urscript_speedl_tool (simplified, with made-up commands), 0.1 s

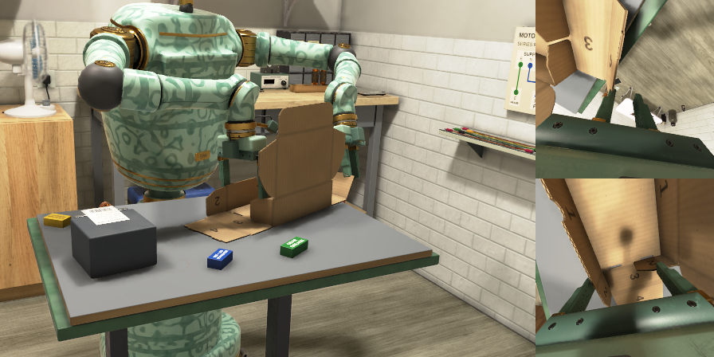R -38 374 1215, 8 99 -8, 74 -11 -67, 105. L 235 385 1433, 15 90 -41, 64 23 73, 31. Base. Camera 453, 1 27 96, 100 -4 0

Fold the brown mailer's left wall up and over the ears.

right: speedl(in_tool([0.000, 0.000, 0.000, 0.00, 0.00, 0.00]), a=5)
right: rq_move(14)
left: speedl(in_tool([-0.065, 0.033, -0.111, 0.08, -0.01, -0.04]), a=5)
left: rq_move(179)
set_base([0.000, 0.000, 0.00])
